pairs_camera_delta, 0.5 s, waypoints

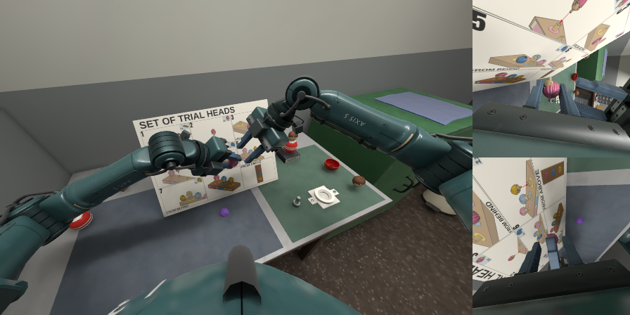R 26 -15 456, -54 58 61, 42 81 -40, 42. L -10 13 479, 62 13 78, 68 -58 -45, 31. Base. Camera 473, 0 -75 -66

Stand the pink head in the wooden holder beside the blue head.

R: position x=+83 y=-6 z=-40 rotation rx=+11.1 ry=+14.1 rz=-2.1 | L: position x=-9 y=-42 z=-26 rotation rx=-0.3 ry=+0.4 rz=+0.2 grip=-4 | base forward=+0 left=+0 turn_left=+0.0
